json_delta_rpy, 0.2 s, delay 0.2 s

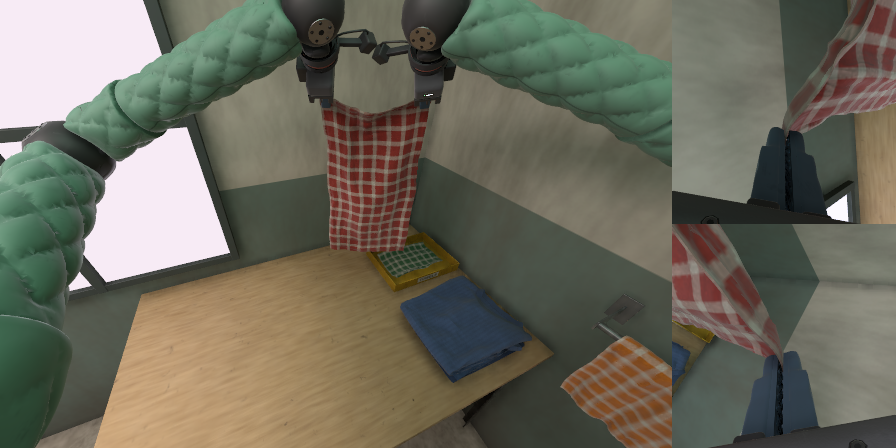R 769 -100 732, 74 -19 -65, 66 5 75, 2. L 752 119 732, 74 6 -67, -67 -5 -74, 2. Base. Head 8 35. Camera 153 13 821, 81 11 -58, 14 -99 0

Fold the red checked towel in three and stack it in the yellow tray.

{"right": {"position": {"x": 18.1, "y": -8.6, "z": -5.0}, "rotation": {"roll": -0.1, "pitch": 0.4, "yaw": 1.2}, "grip": 0.04}, "left": {"position": {"x": 14.3, "y": -8.8, "z": -4.6}, "rotation": {"roll": -0.3, "pitch": 0.5, "yaw": 1.4}, "grip": 0.00}}
